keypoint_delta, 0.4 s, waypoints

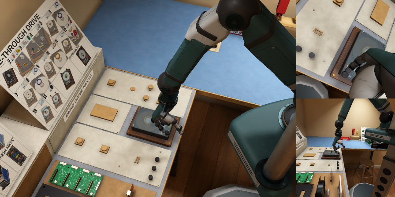R 86 1057 681, 50 80 -33, -67 60 44, 49, tips 15 3 124, 15 92 125, 6 44 74. Base. Camera 1145, 0 79 62, 100 0 0

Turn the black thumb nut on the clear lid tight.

R542501522341506422431490448t500499500i500491500m499500500 B500500500
